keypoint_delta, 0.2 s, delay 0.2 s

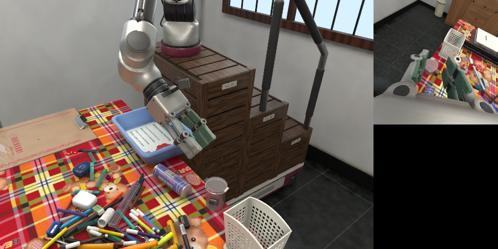R 30 438 599, 63 60 -50, -62 0 -78, 42. Camera 612, 0 54 84, 100 0 0

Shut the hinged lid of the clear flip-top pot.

R489491508536495540471496456
